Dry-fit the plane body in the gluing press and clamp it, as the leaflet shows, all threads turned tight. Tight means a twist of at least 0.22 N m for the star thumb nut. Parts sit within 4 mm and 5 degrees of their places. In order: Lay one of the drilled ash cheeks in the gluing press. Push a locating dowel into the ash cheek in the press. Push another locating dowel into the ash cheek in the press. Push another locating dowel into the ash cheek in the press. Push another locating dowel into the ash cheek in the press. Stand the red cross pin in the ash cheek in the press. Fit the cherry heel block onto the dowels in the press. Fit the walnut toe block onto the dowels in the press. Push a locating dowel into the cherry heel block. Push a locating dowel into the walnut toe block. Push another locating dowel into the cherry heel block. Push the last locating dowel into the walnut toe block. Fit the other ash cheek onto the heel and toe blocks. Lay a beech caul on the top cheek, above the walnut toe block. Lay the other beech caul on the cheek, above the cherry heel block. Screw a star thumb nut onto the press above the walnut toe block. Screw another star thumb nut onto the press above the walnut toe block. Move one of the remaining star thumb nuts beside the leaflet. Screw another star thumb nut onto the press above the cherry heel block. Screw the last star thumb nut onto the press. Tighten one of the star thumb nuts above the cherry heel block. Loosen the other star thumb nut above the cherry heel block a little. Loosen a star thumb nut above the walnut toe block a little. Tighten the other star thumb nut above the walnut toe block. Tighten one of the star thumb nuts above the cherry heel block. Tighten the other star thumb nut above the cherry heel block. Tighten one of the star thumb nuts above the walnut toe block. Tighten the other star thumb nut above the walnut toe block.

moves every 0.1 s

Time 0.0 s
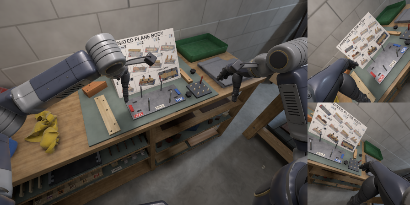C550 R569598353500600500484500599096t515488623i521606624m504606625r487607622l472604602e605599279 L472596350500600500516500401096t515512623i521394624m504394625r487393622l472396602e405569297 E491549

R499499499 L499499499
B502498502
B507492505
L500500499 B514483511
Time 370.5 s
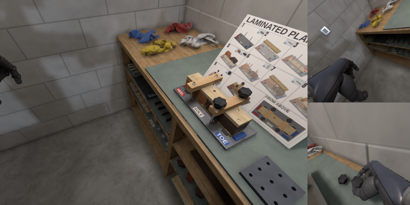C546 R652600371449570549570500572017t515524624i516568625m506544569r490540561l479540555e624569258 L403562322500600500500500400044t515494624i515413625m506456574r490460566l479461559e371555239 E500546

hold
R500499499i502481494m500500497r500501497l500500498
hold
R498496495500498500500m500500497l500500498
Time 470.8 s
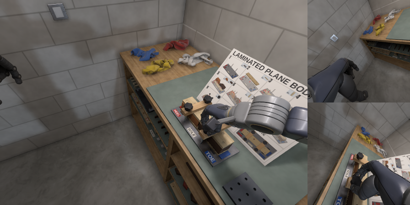C546 R549613326500600500477500597026t523526624i523567625m507566625r491541557l479541552e623551261 L403563322500600500500500400044t515494624i515413625m506456574r490460566l479461559e371555239 E500546

hold
R499499499500494500500t492546475i497475490m497478488r500501499
R500500499499484500500e502496490
R501500499499476500500t493546475m499476487r500502499
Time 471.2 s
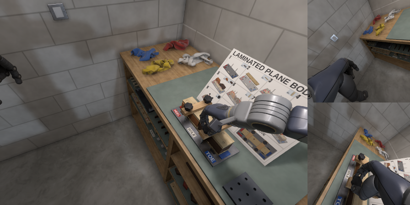C546 R548612326500600500467500594025t519526624i524566625m503566625r490542556l478541551e623550259 L403563322500600500500500400044t515494624i515413625m506456574r490460566l479461559e371555239 E500546

R502499500500472500500
R502499500500469501500t495545476m500475487
R502499501500466501500i495479492
R503499502500462500500t504545477
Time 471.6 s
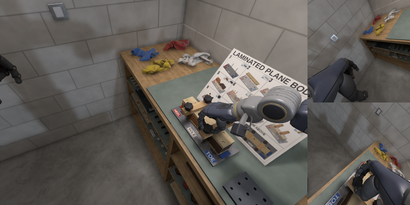C546 R548612326500600499429500571025t511526623i524564625m502568625r490543556l478541551e625555256 L403562323500600501500501400044t515494624i515413625m506456574r490460566l479461559e371555240 E500546

R504499504501457500500
R504499504501453500500i497479492m504473487e493524527
R503499504501450500500e488515537
R502499504500448500500e482510546
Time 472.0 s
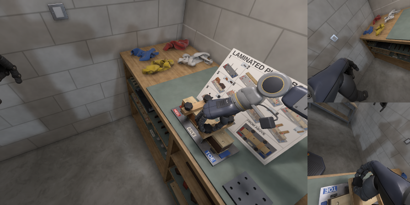C546 R548612326500600500402500520025t512526624i524564625m504568625r490543556l478541551e622565267 L403562323500600501500501400044t515494624i515413625m506456574r490460566l479461559e371555240 E500546

R501499503500447500500e479505547
R500499503501454500500
R499499503501474500500
R499499502500491500500t505545477m499473486
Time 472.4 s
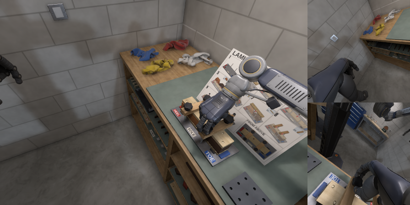C546 R549612326500600499413499451025t511526623i525564625m506568625r490543556l478541551e614568281 L403563323500600500500500400044t515494624i515413625m506456574r490460566l479461559e371555240 E500546

hold
hold
R500500500500500500500
hold
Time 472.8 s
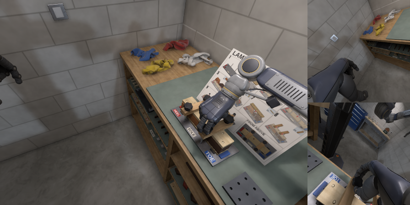C546 R549612326499600499413499450025t510527623i525563625m506569625r490543556l478541551e614568282 L403563323500600500500500400044t515494624i515413625m506456574r490460566l479461559e371555240 E500546

R499499500t507545477
hold
Rt506536485i497485494m499478490
Rt502513497i499495499m500492498
Rt500499500i500501500m500501500
R499500500t499498500i499502500m500502500
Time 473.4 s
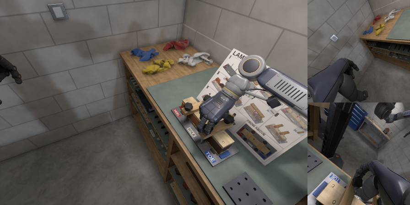C546 R549612326499600499413499450029t510524624i526565625m507570625r490543556l478541551e614568281 L403563322500600500500500400044t515494624i515413625m506456574r490460566l479461559e371555239 E500546

Rt499498500i499503500m500503500
Rt499497499i499504500m500504500
Rt502489500i500513500m500511500r500498504l500500503
Rt504489500i499515500m500508500r500499503l500499503
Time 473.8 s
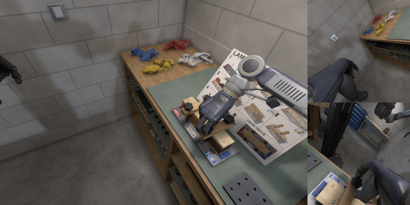C546 R549613326499600499413499450045t511517624i525575625m507578626r490542558l478541552e614568281 L403563322500600500500500400044t515494624i515413625m506456574r490460566l479461559e371555239 E500546

Rt504494501i499509500m500503500r500498506l501498506
Ri499502500r500499504l500499504
R501498499t501501501m500499500r500500504l500500503
R500490500501500499500t501501500i500499500r500500502l500500502
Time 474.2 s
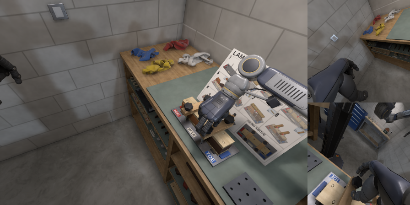C546 R549612326499600499413499450052t514513624i524580625m507579625r490541563l478540557e614568281 L403563322500600500500500400044t515494624i515413625m506456574r490460566l479461559e371555239 E500546

R499483502501501499500t501501500r500500502
R500483506500505500500r500500502
R501488510500511500500r500500502l501500501
R503491516500517500500r500499501e501492499
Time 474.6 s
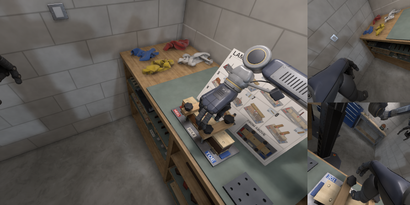C546 R549606329500600500410500457051t515514624i524580625m507579625r490541565l479539559e614565282 L403563322500600500500500400044t515494624i515413625m506456574r490460566l479461559e371555239 E500546

R504493522500522500500r500499501e503491496
R506495522501527500500
R509497519501531500500
R512500512500532500500e512497478
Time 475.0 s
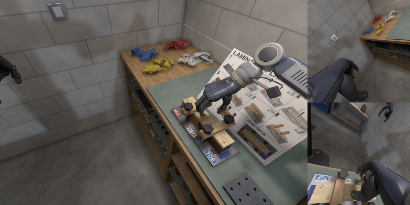C546 R552604339500600500400500502051t515514624i524580625m507579625r490540566l479540559e617562278 L403562322500600500500500400044t515494624i515413625m506456574r490460566l479461559e371555239 E500546

R514504504500531500500e513497473
R514506500501527500500e512497473
R512506498501521500500e509497479
R508506498500514500500
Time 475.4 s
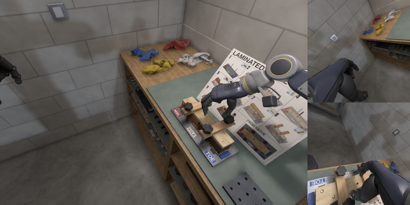C546 R557606340500600500407500538051t515514624i524580625m507579625r490540566l479540559e621561268 L403563322500600500500500400044t515494624i515413625m506456574r490460566l479461559e371555239 E500546

R504507498500508500500
R502505499
R501501499500501500500
hold
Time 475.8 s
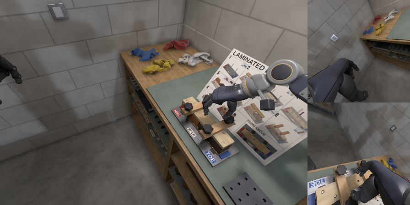C546 R558608339500600499410500543051t515514624i524580625m507579625r490540566l479540559e622561265 L403563322500600500500500400044t515494624i515413625m506456574r490460566l479461559e371555239 E500546

hold
R499505504501500500500
R498510509
R500511508
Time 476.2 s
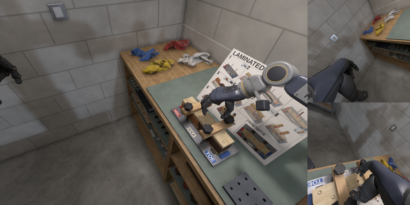C546 R557610342500600500410500543051t515514624i524580625m507579625r490540566l479540559e622563267 L403563322500600500500500400044t515494624i515413625m506456574r490460566l479461559e371555239 E500546

R503510505
R505506504
R508502505
R512501507e499499503
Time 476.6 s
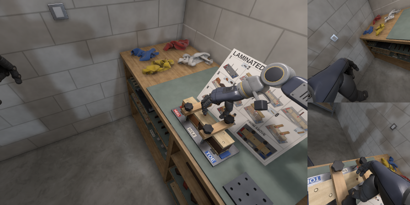C546 R560613345500600500410500543046t517518624i524580625m507579625r490540566l479540559e621565268 L403563322500600500500500400044t515494624i515413625m506456574r490460566l479461559e371555239 E500546

R517501507t497496500
R523501500t497493500
R525500491t498491500
R519500480t501489501
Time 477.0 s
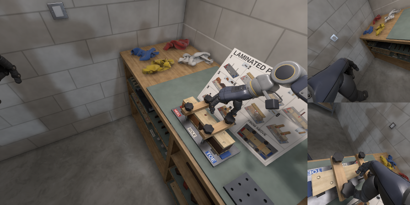C546 R567613345500600500410500543046t512519624i524580625m507579625r490540566l479540559e622565265 L403562322500600500500500400044t515494624i515413625m506456574r490460566l479461559e371555239 E500546

R507500473t503490501e506499479
R492499475t505494501
R480499483t507498500
R476499497t505502500
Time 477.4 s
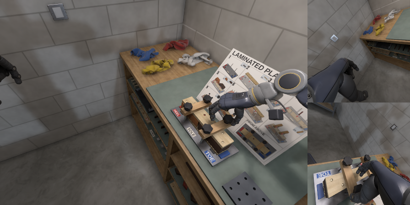C546 R564613337500600500410500543060t515505624i524580625m507579625r490540566l479540559e624565260 L403562322500600501500501400044t515494624i515413625m506456574r490460566l479461559e371555240 E500546

R478499510t503505500
R487499520t501509500e493496524
R499499524t497512500
R513499521t492510500
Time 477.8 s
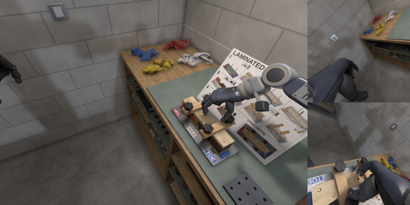C546 R560613344500600500410500543048t526517624i524580625m507579625r490540566l479540559e622564268 L403562323500600500500500400044t515494624i515413625m506456574r490460566l479461559e371555240 E500546

R525500513t489504500
R529502499t487497500
R526502485t489491500e506503481
R517502478t494486501e506500480
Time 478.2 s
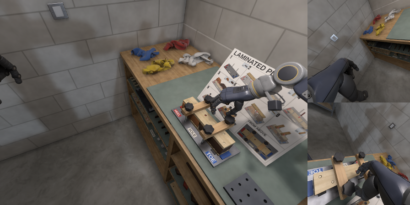C546 R568613343500600501410500543038t506527622i524580625m507579625r490540566l479540559e623565263 L403563322500600500500500400044t515494624i515413625m506456574r490460566l479461559e371555238 E500546

R507502478t502482502e505501482
R501500485t506487501e502500492
Rt509493501
Rt506500501
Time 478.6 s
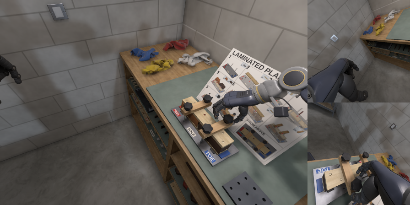C546 R569613339500600500410500543056t513509624i524580625m507579625r490540566l479540559e624565260 L403562322500600501500501400044t515494624i515413625m506456574r490460566l479461559e371555240 E500546

Rt503504501
Rt501505500
hold
Rt500503500
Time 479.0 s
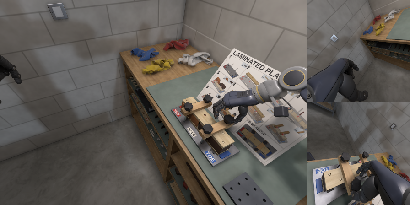C546 R569613339500600500410500543052t515513624i524580625m507579625r490540566l479540559e623565259 L403562322500600500500500400044t515494624i515413625m506456574r490460566l479461559e371555239 E500546

R500498498t500503500
hold
Rt501503500
hold
hold
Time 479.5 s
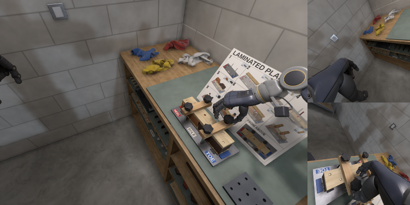C546 R569613338500600500410500543051t515513625i524580625m507579625r490540566l479540559e624565259 L403562322500600500500500400044t515494624i515413625m506456574r490460566l479461559e371555239 E500546

R502498498500504500500t500501500i500495500m500495500
R504497497500508500500
R506497496500510500500t500500499i500495500m500495500
R506498496500510500500t500499500i500495500m500495500
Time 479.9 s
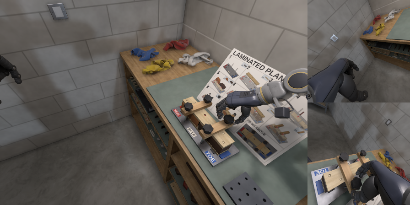C546 R571612338500600500415500553045t515514624i524574625m507574625r490540566l479540559e624564256 L403562322500600500500500400044t515494624i515413625m506456574r490460566l479461559e371555239 E500546

R504499497500510500500t500499500i500495500m500495500
R501499499501509500500i500495500m500495500
R500499500501506500500i500495500m500499500
R500500499500503500500i500495500
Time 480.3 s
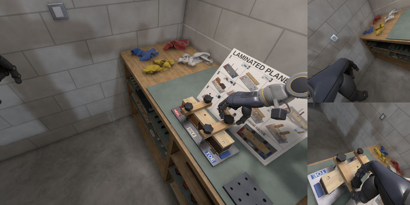C546 R572612337500600501421500562041t515513624i524568625m507570626r490540566l479540559e625563253 L403562322500600500500500400044t515494624i515413625m506456574r490460566l479461559e371555239 E500546

R500500499500508500500i500495500e501491496
R501499498500515500500t500506500i499498500m500496499
R501499498500521500500t501522496i498492497m499489496r500500498l500500499
R501500499500526500500t503538489i497483494m499482493r500500497l500500497
